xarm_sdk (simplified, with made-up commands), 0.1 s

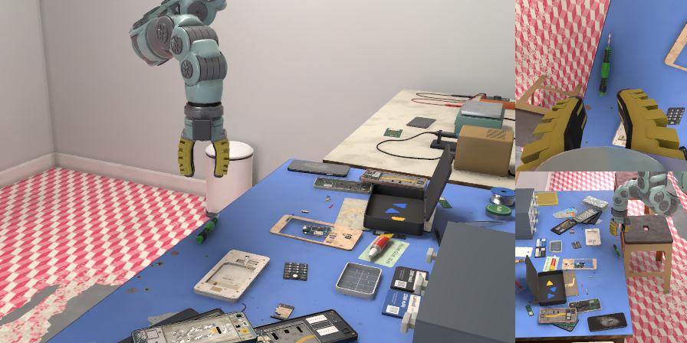R 337 -190 129, 0 0 -100, 90 44 0, 36. Camera 824 -1044 472, -38 86 -33, 91 41 3
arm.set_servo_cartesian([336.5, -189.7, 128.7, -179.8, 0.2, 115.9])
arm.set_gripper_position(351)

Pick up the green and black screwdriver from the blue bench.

arm.set_servo_cartesian([337.6, -171.5, 108.7, -179.9, 0.7, 102.9])
arm.set_gripper_position(336)
